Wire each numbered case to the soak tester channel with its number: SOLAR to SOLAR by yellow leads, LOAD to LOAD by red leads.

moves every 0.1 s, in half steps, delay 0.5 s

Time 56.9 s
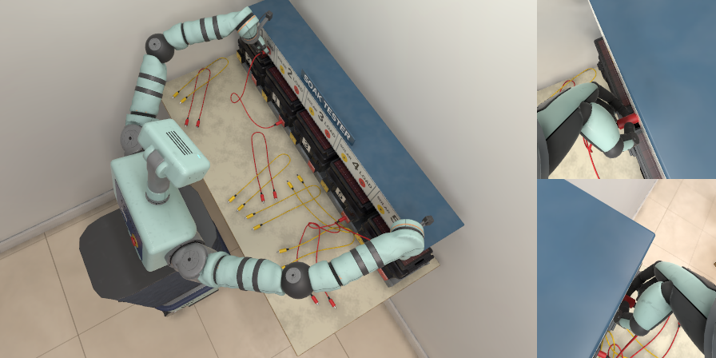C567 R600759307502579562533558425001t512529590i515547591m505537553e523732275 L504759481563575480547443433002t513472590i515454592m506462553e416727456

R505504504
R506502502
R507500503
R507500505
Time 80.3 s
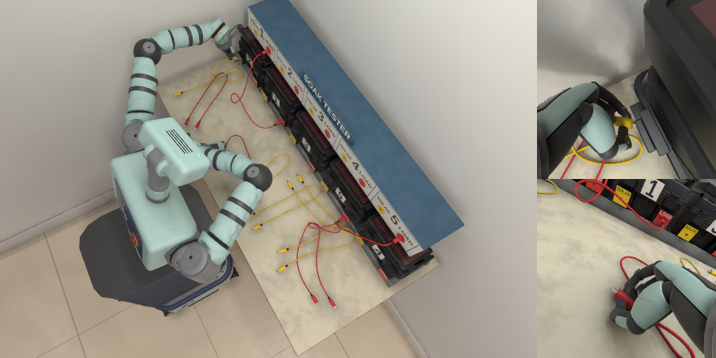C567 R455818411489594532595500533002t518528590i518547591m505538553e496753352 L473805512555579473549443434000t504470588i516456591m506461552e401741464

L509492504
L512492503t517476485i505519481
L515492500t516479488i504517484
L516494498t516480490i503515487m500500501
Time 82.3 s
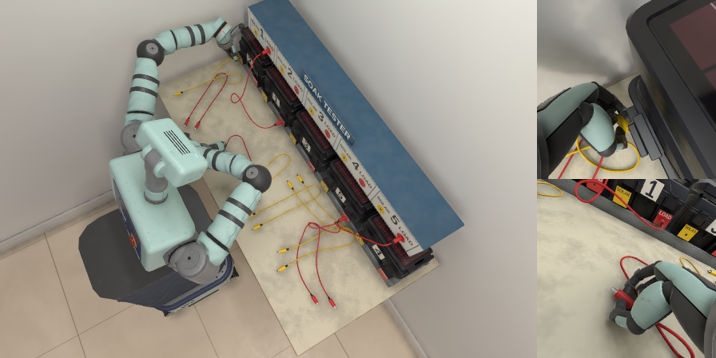C567 R455818411489594532595500533002t518528590i517547591m505538553e497753352 L474805513555579473549443435000t500467589i517459591m506462555e404742464

Ri500490493 Li502510494m500501500
Lt515478484i501508496m500500499
L503496499t512499500i497487509m500500501
L506496501t515481487i501503498
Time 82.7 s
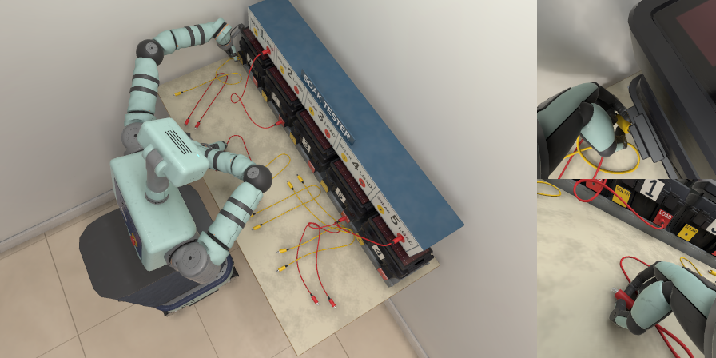C567 R456818412489594532595500532003t518527590i516547591m505538553e497753352 L474806513555579473549443434000t500466590i518466585m506462554e403742464

L509496500
L508494501i502508494
L507492503t511481485i502510492m500501500
L507492503t510481483i503510490m500501500
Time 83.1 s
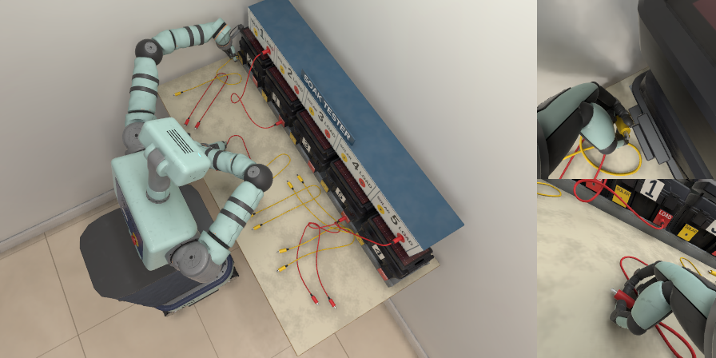C567 R455818411489594532595500533003t517527590i517547591m505538553e496753352 L473806513555579473549443434000t502464590i519471583m506462553e402742464

L509490500t510479480i503512488
L511490496i503511488
L513492495
L514496493i503510490
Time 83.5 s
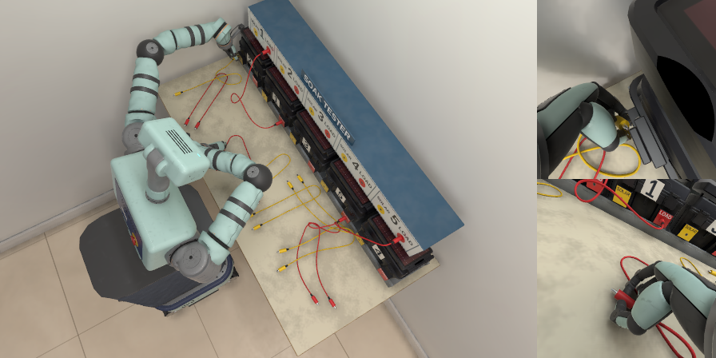C567 R455818411489594532595500533003t517527590i517547591m505538553e496753352 L474806514555579473549443434000t509461590i518468586m506461553e403743464

L513498495
L512500498
L510498502i503509492
L511494505
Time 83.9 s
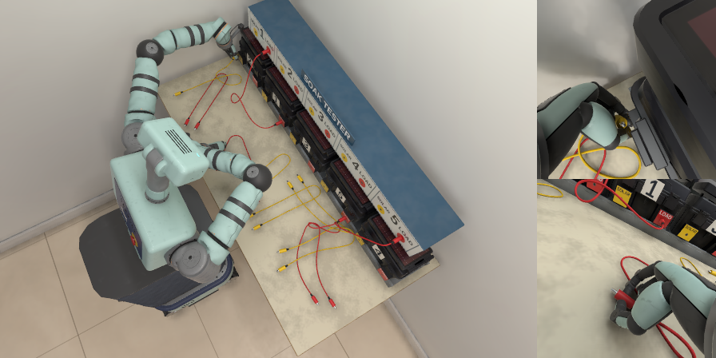C567 R455818412489594532595500533003t517527590i517547591m505538553e497753352 L474806514555579473549443434000t509460590i518470585m506461552e403743464

L512494503
L515494500
hold
hold
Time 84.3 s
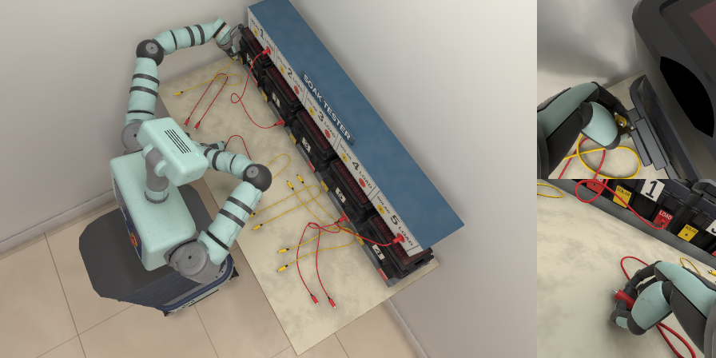C567 R455818411489594532595500533003t517527590i517547591m505538553e497753352 L474806514556578473549443434000t510460590i518470583m506461551e403743464

hold
Rt500508496i500492495 L485486485498500504500
Rt500503499i500497499 L453480467497496507500
Rt500499500i501500500 L428480456495486517500
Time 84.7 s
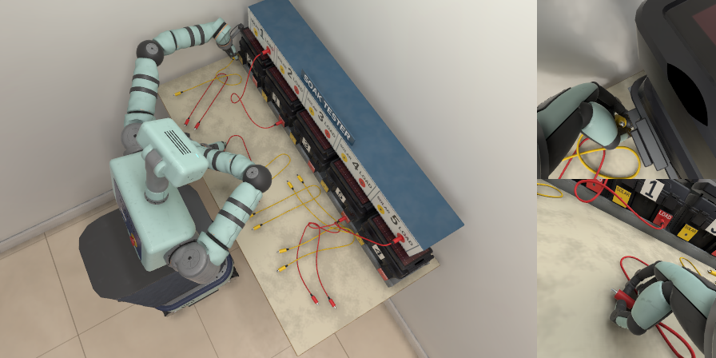C567 R455818411489594532595500533003t517527590i517547591m505538553e497753352 L474806514556578473549443434000t510460590i518471584m506461551e403743464

Rt500499500i501501500 L419474452493476527500e463476490
R495492496t500498500i500502500 L420476452494468534500e478480490
R499488497t500498500i500502500 L427480453499464537500e483492495
R503478499t500494501i500507500m500500501 L432486455506464537500e484498497
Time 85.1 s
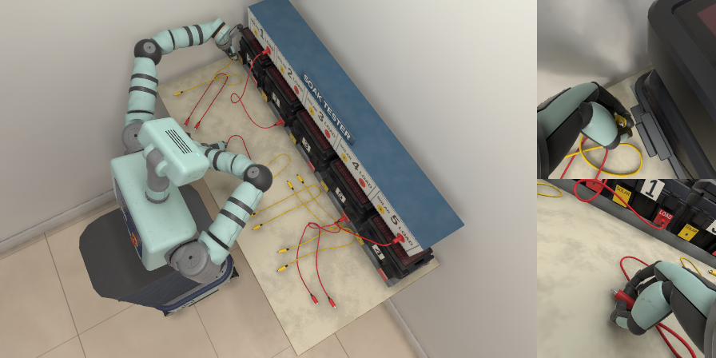C567 R456818412489594532595500532003t517527590i516547591m505538553e497753352 L472805512555579473549443434000t510460590i519471584m506461551e401742464

R501468498t498495500i498507500m500499505 L434490456513462536500
R499452497t498498500 L436496457518462534500
R499436497m500500505 L439502459526462531500
R499418497i499501500m500500505 L448508464534462528500
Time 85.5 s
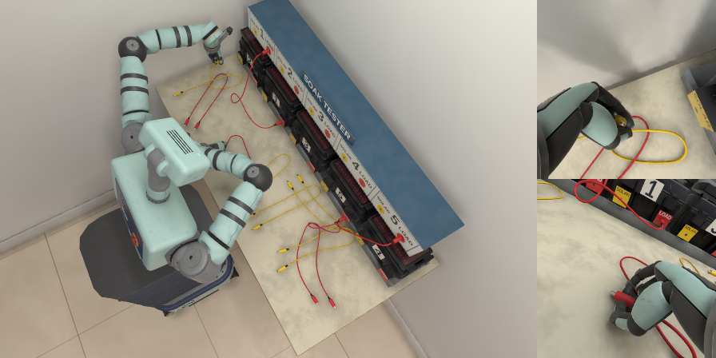C567 R455817411489594532595500533006t517525590i517549591m505538553e497753352 L455801503543588480572453448000t510460590i519471584m506461551e390738462

R499402497 L459514469539462521500
R499402497m500499503e492426477 L468518473539464515500
R501410498e483418473 L476522479539470510500e527508507
R499428497m500500501e486438477 L484528487528480506500t509482484i502506494m500501501
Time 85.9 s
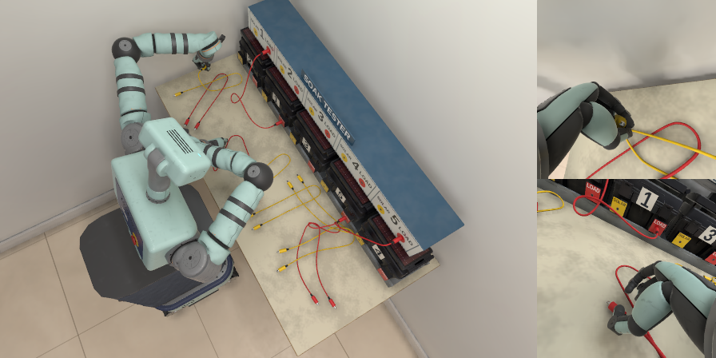C567 R455809412489594532595500532013t515521591i515556592m505537557e497748351 L440801494523597500592479468000t510460590i519471584m506461551e384738461

R499450497 L492530492514490502500t508485488i501503497
R500470500 L497516497t508485487
L499504497502500501500
L499496497
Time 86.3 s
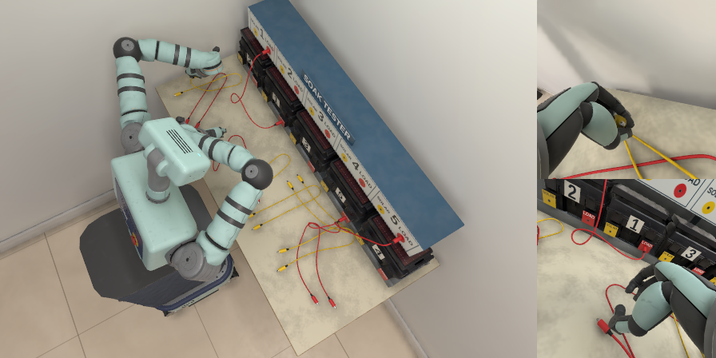C567 R455789412489594532595500533013t515521591i515557592m505537561e496734347 L431805490505594533600498492000t510460590i519471584m506461551e385738461

hold
hold
hold
L493506497501500498500
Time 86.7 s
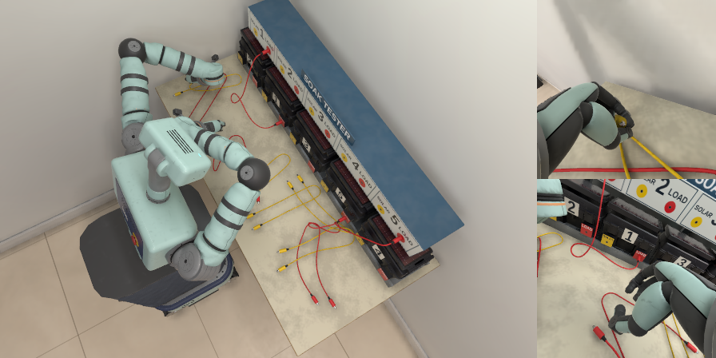C567 R455780412489594532595500533013t515521591i515557592m505537562e494724343 L430810489500590543600500499000t510460590i519471584m506461551e388740463

L485516495
L489520495
L495520496
L499516497
L499510497
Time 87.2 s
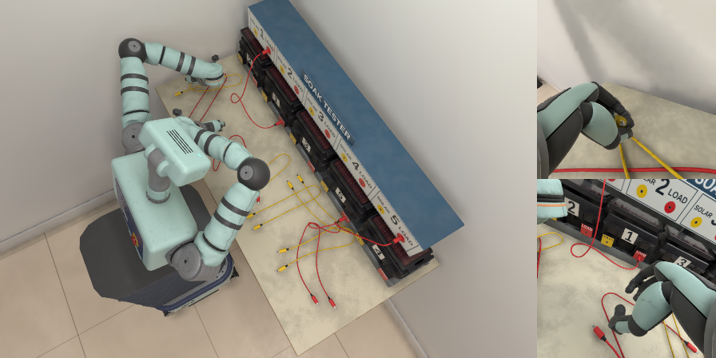C567 R455780412489594532595500533013t515521591i515557592m505537562e494724344 L430811489500590543600500499000t510460590i519471584m506461551e389740463

hold
hold
hold
R502498496502502501500
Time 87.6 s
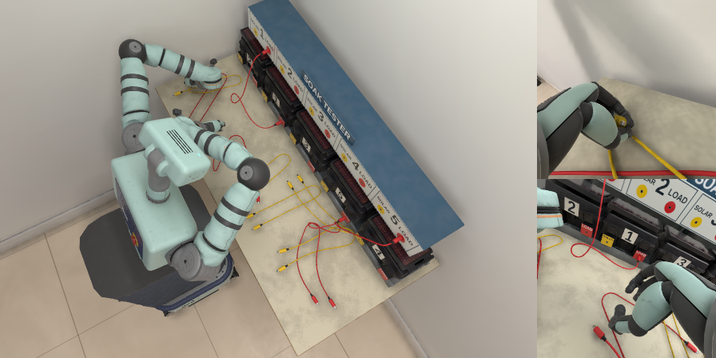C567 R455780412489594532595500533013t515521591i515557592m505537562e494724344 L428816489501590543600500499000t510460590i519471584m506461551e388741463

R509498495502508505500
R522502490502518512500e516502489
R538504484505532519500e524498480 Lt508485488
R554506480508546527500e534500471
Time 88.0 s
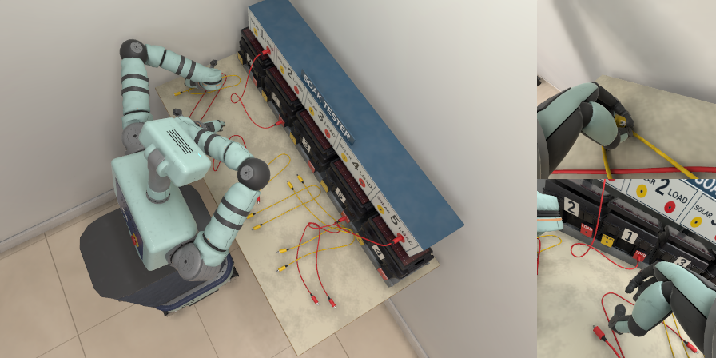C567 R455780412489594532595500533013t515521591i515557592m505537562e494724344 L428817488501590543600500499000t510460590i519471584m506462551e389742463

R567512472509560534500e537498464
R579516462509576541500e544504458
R589518451509590545500e548504449
R594524438509602545500e550504439
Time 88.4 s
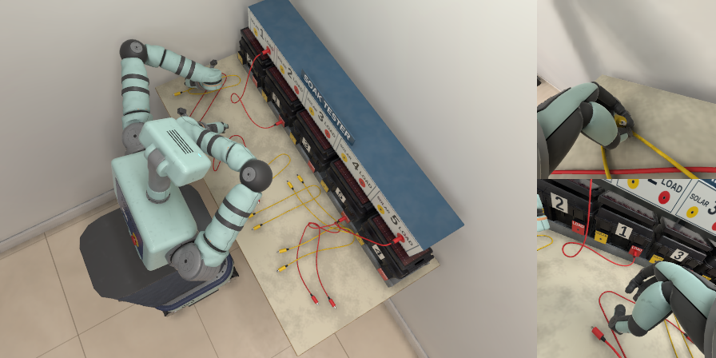C567 R459781411486593535597506523013t515521591i515557592m505537562e495725342 L428817488501590543600500499000t510459590i519471584m506462552e389742463

R596530424508616547500e552510431
R593532412505628548500e549510423
R584534401501638548500e542508418
R570534393495644548500e537512414
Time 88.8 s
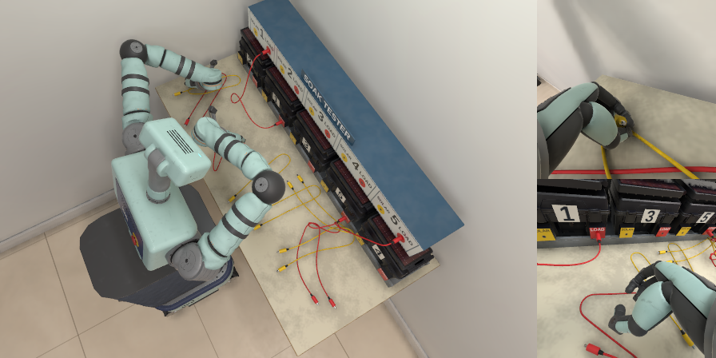C567 R475784405482585550591534474013t515521591i515557592m505537562e504724334 L428817488501590543600500499000t510459590i519471584m506462552e389742463

R555534389486646546500e534518412
R540532387480648546500e529524408
R523526392474646545500e519520410
R508520401469640546500e511520415
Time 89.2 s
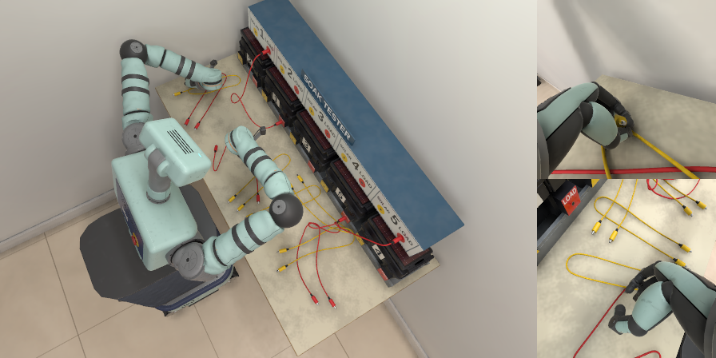C567 R497791388505579561520559422013t515521591i515557592m505537562e515726318 L428817488501590543600500499000t510459590i519471584m506462552e389742463

R497510416465630546500e505520417
R492504429463618545500e501520428
R490498443464606543500
R490496457467592540500
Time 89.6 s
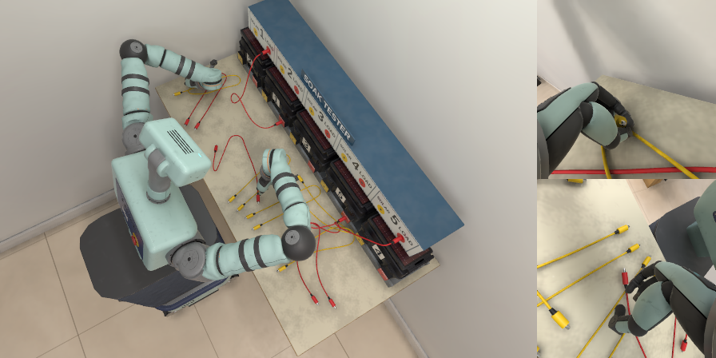C567 R508800362530591529421541454013t515521591i515557592m505537562e523729297 L428817488501590543600500499000t510459590i519471584m506462551e389742463

R492494468471574537500
R494492478476558531500
R496492485483542523500
R496494489490524513500
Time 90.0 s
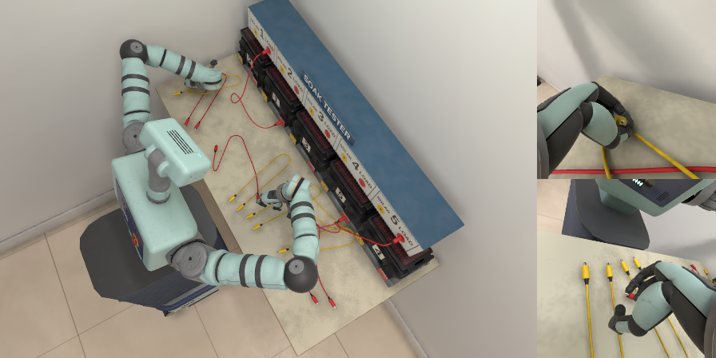C567 R507802344502599484408508538013t515521591i515557592m505537562e524733278 L428817488501590543600500499000t510459590i519471584m506462551e389742463

hold
hold
hold
R498498499500500500500
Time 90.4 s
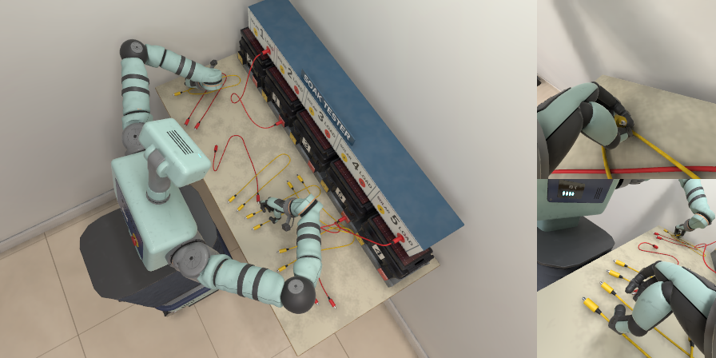C567 R505801337465590474440500580013t515521591i515557592m505537562e522736266 L428817488501590543600500499000t510459590i519471584m506462551e389742463

R499500497
R486524487500508500500
R470556474500520500500e493514471
R463564471502518501500
R466556477
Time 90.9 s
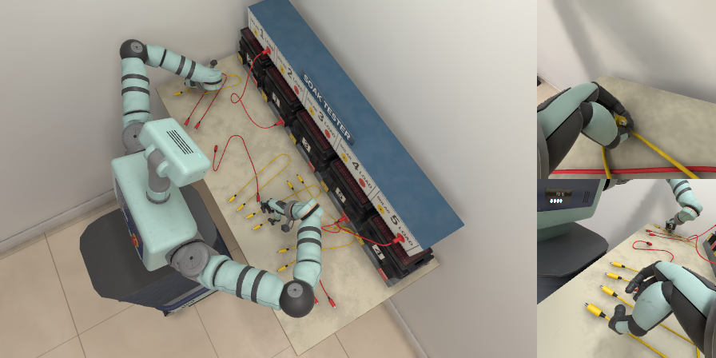C567 R504801336460588473445500584013t515521591i515557592m505537562e522737263 L428817488501590543600500499000t510459590i519471584m506462551e389742463

R476542485
R483528493
R493514497
R498506499
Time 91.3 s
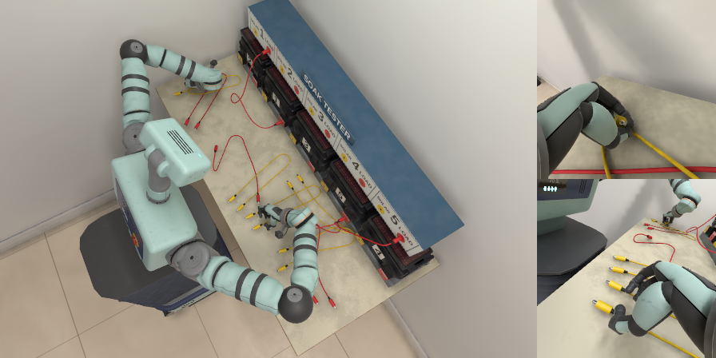C567 R500809333457587477453500588013t515521591i515557592m505537562e521739260 L428817488501590543600500499000t510459590i519471584m506462551e389742463

R499502497
R499500497t499500500m500500501
hold
hold
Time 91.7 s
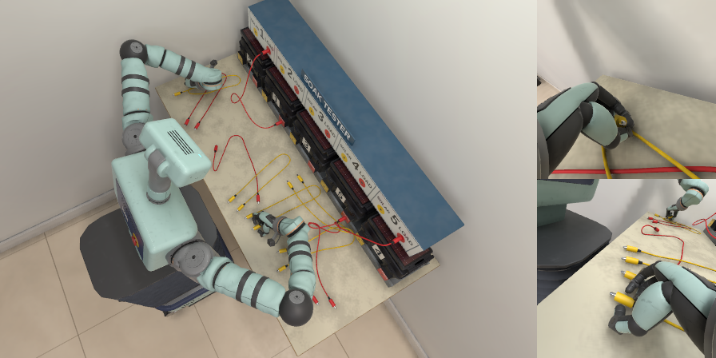C567 R495818331456587478455500589013t515521591i515557592m505537562e521743258 L428817488501590543600500499000t510459590i519471584m506462551e389742463

Rt500505500i500496500 Lt507487489i500502498
Ri500495500 L498494499t505500499i498488506m500502503
Ri500495500 L498492499t502520504i495468510m500501506
Ri501495500 L499492497t500532503i494460510m500501507
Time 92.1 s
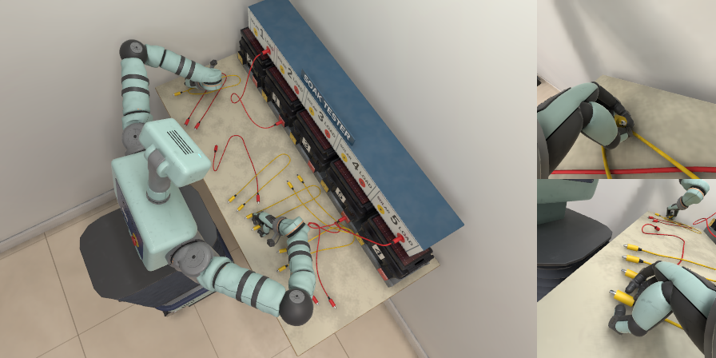C567 R495819331457587478455500589013t515522590i515557592m505537561e521743259 L428817488501590543600500499000t510459590i519471584m506462551e389742463

Ri501495500 L497492497t503531502m500501506
Rt499502500i500495500 L497492497i498480501m500500506
Ri499500500 L496492498
Rt500507496i501492495m499500500 L498492499t501503499
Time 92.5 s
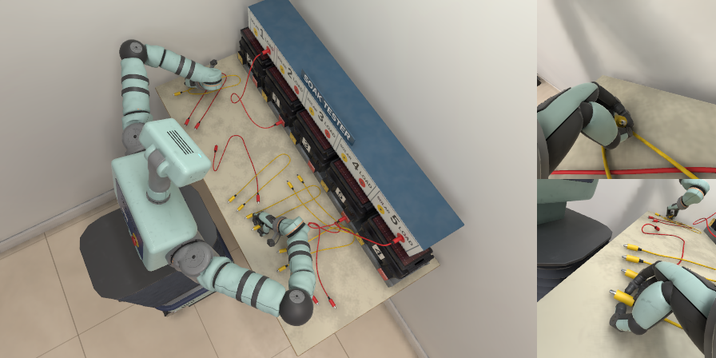C567 R495819331457587478455500589007t515525590i515553592m506537561e521743259 L428817488501590543600500499000t510460590i518468584m506462553e389742463

R499494497t502516491i504484489m500500497 L499492497i500499500
R498486499500498500500t503522485i505479483 L499492497
R497472507502490494500t502518489i504483488 L496492498
R497462516507480488500t502515492i503485491m500500497 L496492498
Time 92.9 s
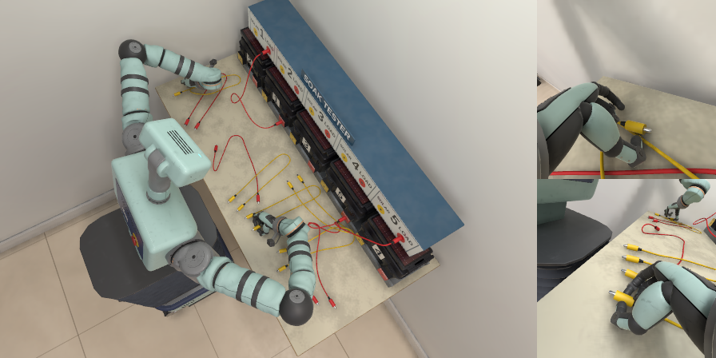C567 R495819331457587478455500589004t515526591i515549592m506537562e521743259 L427816488501590543600500499031t512491593i513430594m506463560e388742463

R495466522512466481500t501511495i502489495
R496474524517456475500t501510495i502490495m500500497 L498494499
R498478525518450473500m500500497 L498492499
R496482524518448473500i502489494 L497492497
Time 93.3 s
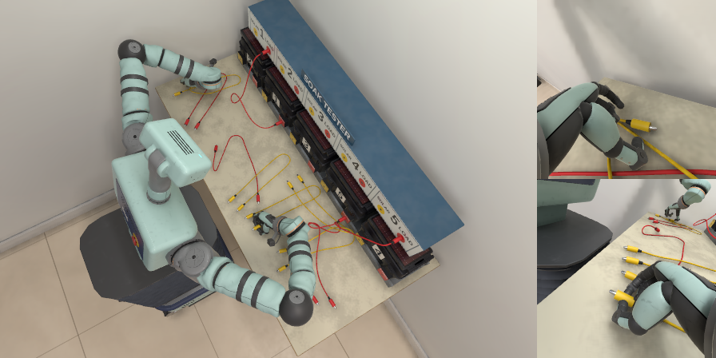C567 R495816331459588478452500587001t515529589i516547590m505537559e521742259 L427815488501590543600500499034t513492592i513429593m506463562e387741463

R494484528517448475500e507478553 L497492497
R495484531517448475500t501511495i502488493m500501498 L497490497
R499484532517448477500 L495484496
R498486534515448476500t502514493i503485491 L493474495
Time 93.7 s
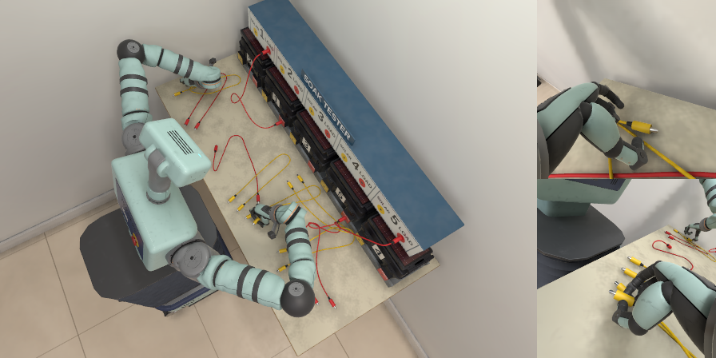C567 R496811336478595478431501572001t515528590i516548591m505537556e522738264 L427814488501590543600500499034t513492592i513429593m506463562e387741463

R500488535515448476500t503516491i502484489 L492460494
R499488537514448478500t503518489i502482487 L488448493
R500488539513448480500t503520487i504480485 L486442492
R502490540513448480500t503522485i505479483 L486440492502500501500
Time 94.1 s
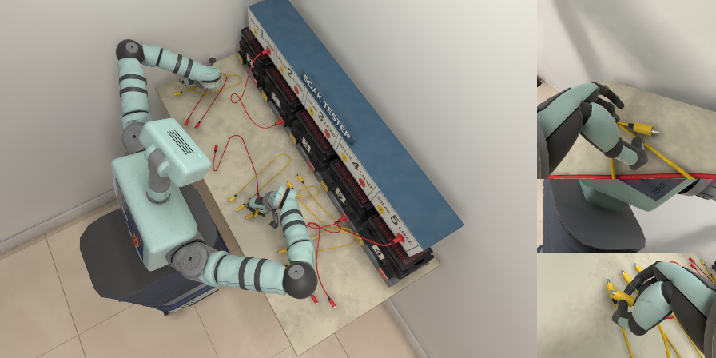C567 R496808343505599488408509539002t515528590i517548592m505537554e523733274 L427813488501590543600500499034t513492592i513429593m506463562e386741463

R502492540513448480500 L488448493
R503492543511448479500t503522486e486482553 L492460494
R504492545511448479500t502518489i504482486m500500499 L493478495
R504492545509448480500t502515492i504485490 L497490497
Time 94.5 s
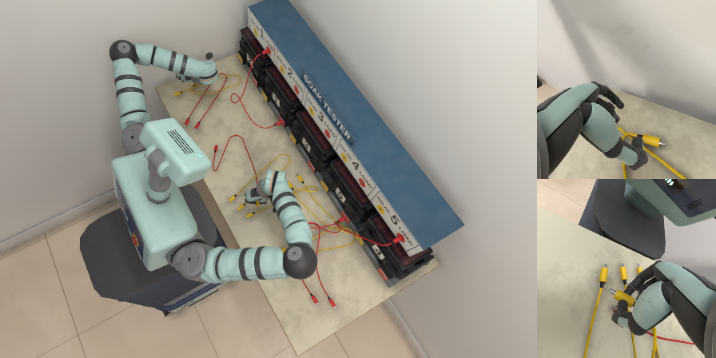C567 R497805354525597507403525497001t515529589i515547591m505538553e523729289 L424802487501590543600499499034t513492592i513429593m506463562e379740461

R505494544509448480500i504484489
R507494544509446480500t502512494i503487492
R507496544507446479500t501510496i502489494
R508496547505448478500t501512494i503487492
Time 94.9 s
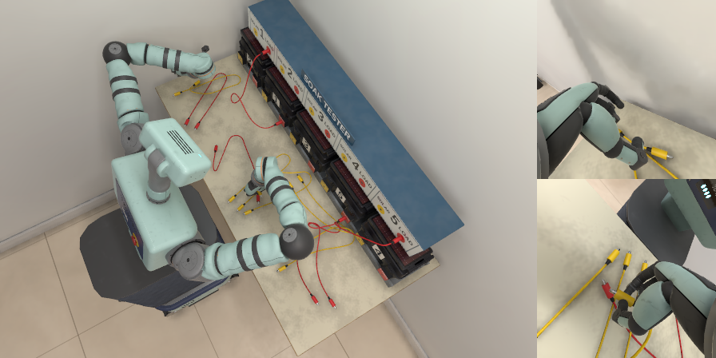C567 R498804363533591525414540467001t515529589i516547591m505538553e522726297 L423794486501590544600499499034t513492592i513429593m506463562e376740460

R508496547504448480500t501515492i503485490
R509498545504448480500t502518489i503483487m500500501
R511498544503446477500t503520488i504481485
R514498543501446477500t503522486i505480483
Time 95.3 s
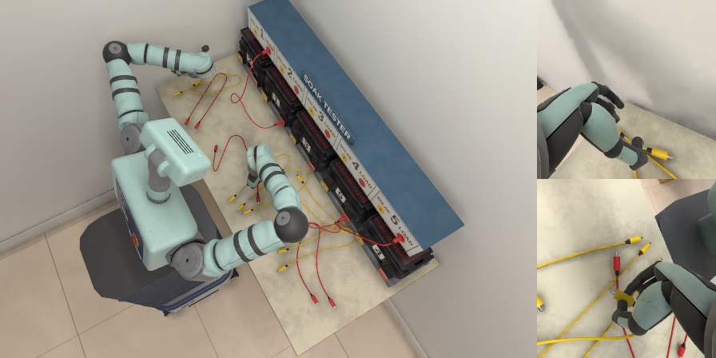C567 R500803374532584543442553439002t516528590i515547591m505538552e518724308 L423794486501590544600500499034t513492592i513429593m506463562e376740460

R512500542501448478500i505479483
R512502542499448478500
R515502541499450478500e479500532
R518502538500458480500e483504530
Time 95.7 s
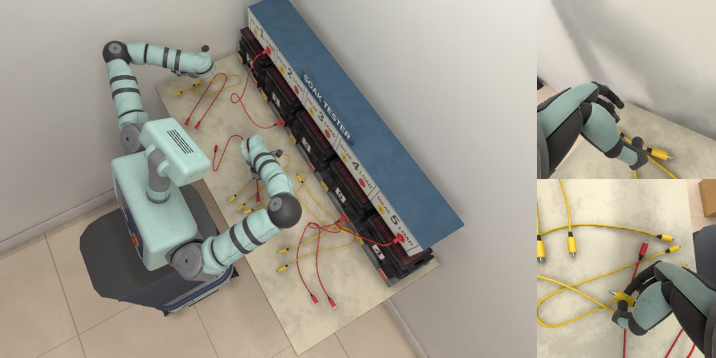C567 R501803386524579557479562424001t515528590i516547591m505538552e514723317 L423794486501590544600500499034t513492592i513429593m506463562e376740459

R522506536499474487500e491514526
R524510530501488494500e499522523
R514506517t503521487i505480485
Rt503519489i504482487 L497494497
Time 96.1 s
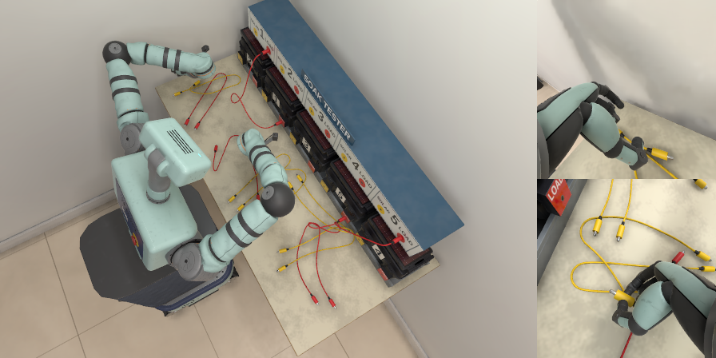C567 R504804397512576564522561423001t515529590i516547591m505538553e510722324 L423794486501590544600500499034t513492592i513429593m506463562e376740460

R499498497t502515492i503485490m500501499
Rt501510495i502489493
R499498497500500500500i502489494m500500499
hold
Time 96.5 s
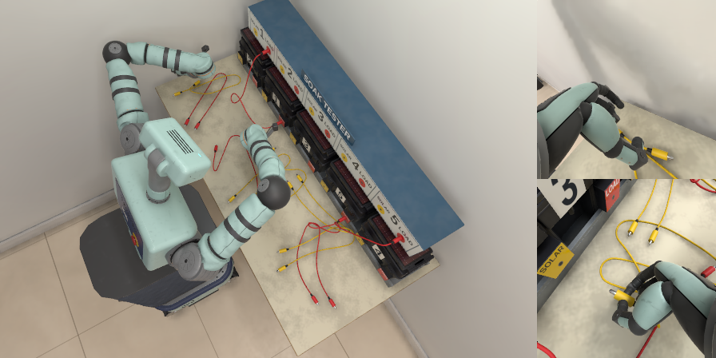C567 R509806405507576565540557429001t515529590i516547591m505538553e507724330 L423794486501590544600500499034t513492592i513429593m506463562e376740459

hold
hold
hold
hold
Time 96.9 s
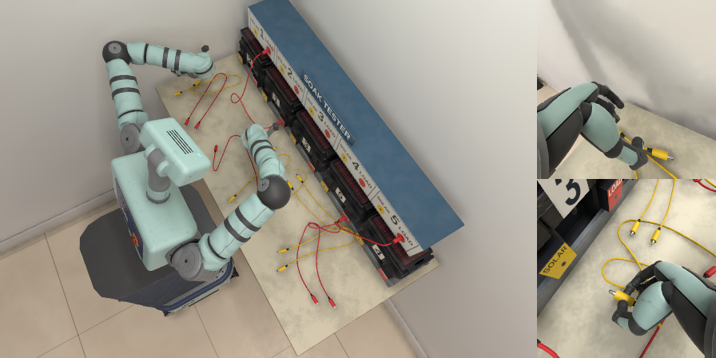C567 R509806405507576565540558429002t515528590i517547592m505539552e507725330 L423794486501590544600500499034t513492592i513429593m506463562e376740459

R503496499
R522496510499504502500
R542496523498508506500
R548496525498510506500t502512494i501488492m500500501
R544494524498510504500t503514493i502486490
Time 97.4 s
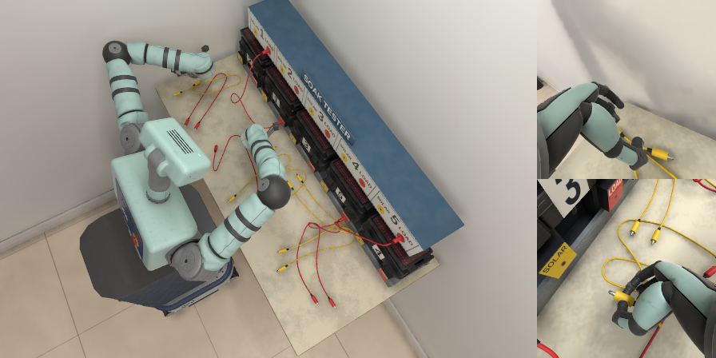C567 R509806405507576565540558429002t515528590i516547592m505538552e507725330 L423794486501590544600500499034t513492592i513429593m506463562e376740459

R538494519t503517491i502484488
R527494514500502500500t503519489i502482486
R515496506t503521487i504481485
Rt503520488
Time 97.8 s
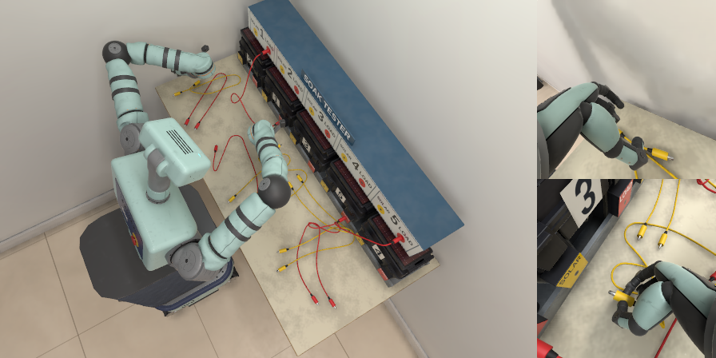C567 R515806409507577563535558426002t515528590i516547592m505538552e508727332 L423794486501590544600500499034t513492592i513429593m506463562e376740459

Rt503516491i503485489m500500499
Rt502512495i502488493
Rt501510496i502490494
R500496500
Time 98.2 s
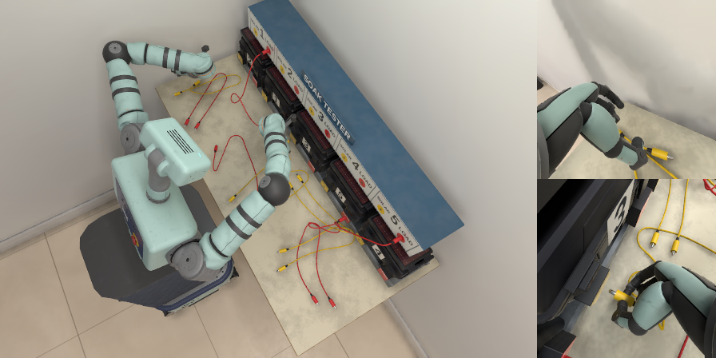C567 R523805413508578562532557424002t515528590i516547591m505538553e508731335 L423794486501590544600500499034t513492592i513429593m506463562e376740459

R503494503
R506496502
R508496501
R506496501
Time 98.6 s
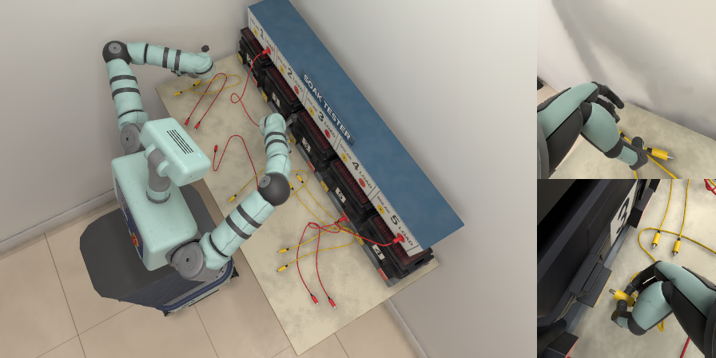C567 R523806413508578562532557424002t516528590i516547591m505538552e508732335 L423794486501590544600500499034t513492592i513429593m506463562e376740459

R506496501
Rt503513493i501487491m500500501
Rt504516492i502485490
R504498502t504518490i502483488
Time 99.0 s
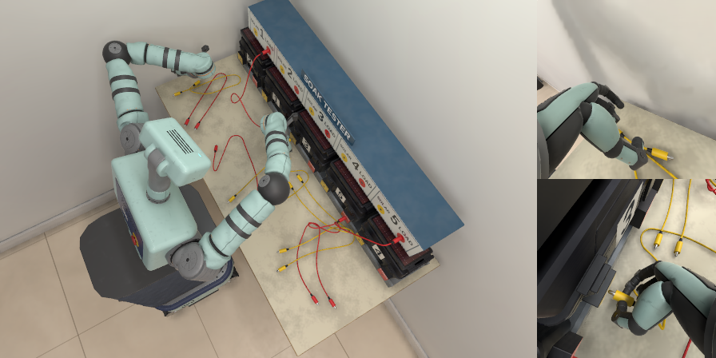C567 R524805414508578562532557424002t515528590i517547592m505538552e507733336 L423794486501590544600500499034t513492592i513429593m506463562e376740459

Rt504520488i504482486
Rt504522486i505480484
hold
Ri505479484
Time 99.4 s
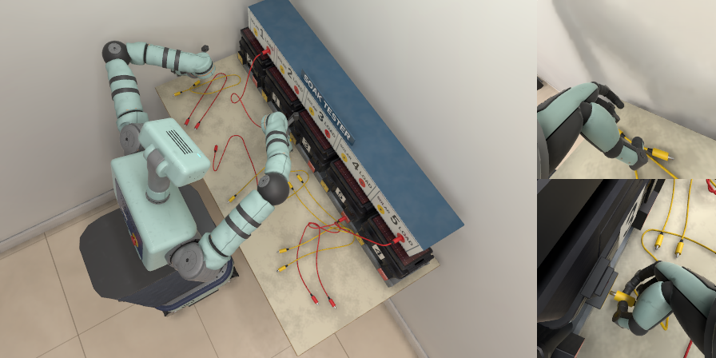C567 R525805414508578562532557424002t515528590i517547591m505538552e507733336 L423794486501590544600500499034t513492592i513429593m506463562e376740459

R506498501
R510498502
R511498505
R512498507
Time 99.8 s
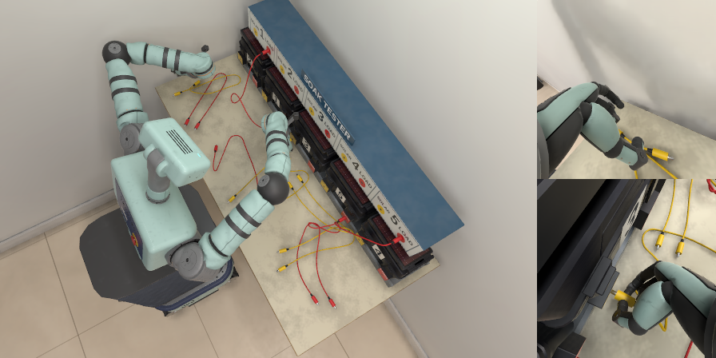C567 R525805414508578562532557424001t515529589i516547591m505538553e507733336 L423794486501590544600500499034t513492592i513429593m506463562e376740459

R513498506
R515496505
R514496502
R510496502
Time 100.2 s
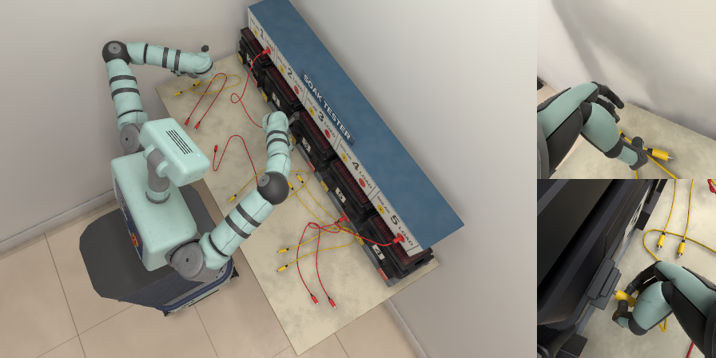C567 R526805415508578562532557424001t515529589i515547591m505538553e507734337 L423794486501590544600500499034t513492592i513429593m506463562e376740459

R507494503
R505494504
R506496507
R506498507
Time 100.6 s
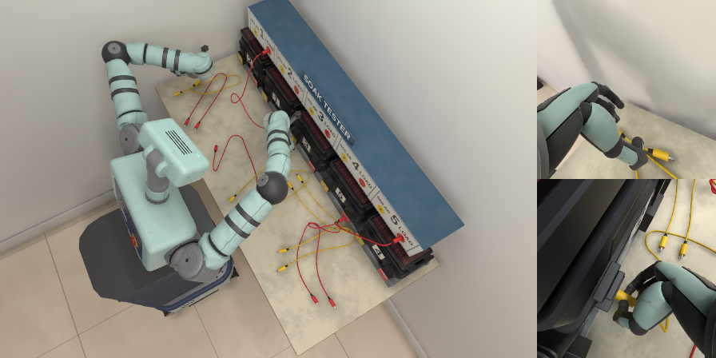C567 R527805416509578562532557424001t514529589i515548591m505538553e507735337 L423794486501590544600500499034t513492592i513429593m506463562e376740459

R507500505
R509500504
R511498500
hold
R509496504
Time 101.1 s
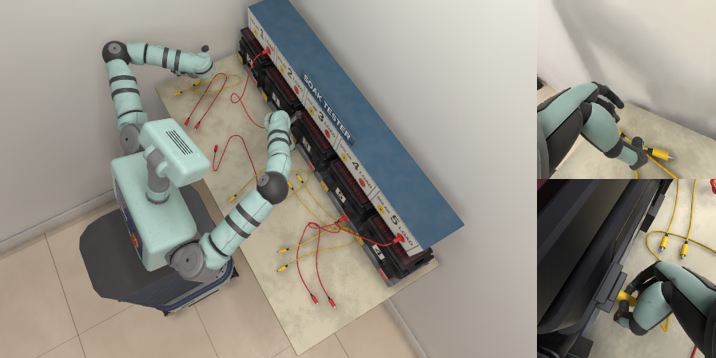C567 R527805416509578562531557424001t514530589i515548591m505538553e507735338 L423794485501590544600500499034t513492592i513429593m506463562e376740459

hold
hold
hold
R506496502t503517490i504481487 L504500495497510501500t500499499i500502498
